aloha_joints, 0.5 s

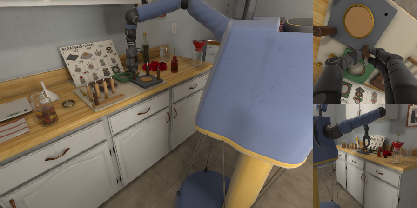R joints 118 29 -113 106 -75 21 65, 746 -108 1014, 1 0 -100, -18 98 0, 11, tips 0 -18 175, 15 16 177, -15 16 177. Torso joints 622. Base. Camera -37 776 1426, 48 -71 -52, -84 -54 -2
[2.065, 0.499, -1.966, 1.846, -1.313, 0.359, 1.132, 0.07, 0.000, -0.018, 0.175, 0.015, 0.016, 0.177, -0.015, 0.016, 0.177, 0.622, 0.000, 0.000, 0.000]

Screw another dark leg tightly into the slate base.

[2.096, 0.490, -2.009, 1.857, -1.272, 0.377, 1.988, 0.00, 0.000, 0.009, 0.162, 0.015, -0.006, 0.168, -0.015, -0.004, 0.168, 0.623, 0.000, 0.000, 0.000]
